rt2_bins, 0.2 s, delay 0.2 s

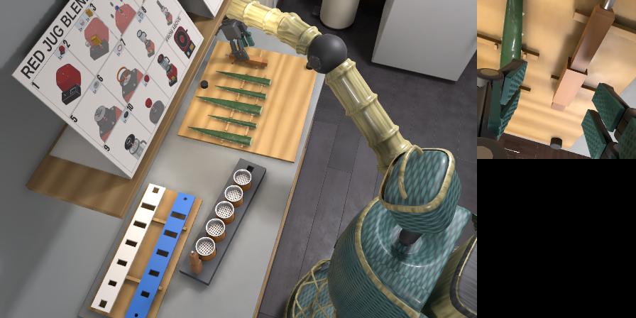R 885 -417 957, -38 -13 -92, 37 -93 -2, 68. Base. Camera 145 605 2223, 31 -41 -86, -80 -60 0

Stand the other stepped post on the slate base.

0 128 127 128 128 128 128 100 128 128 128
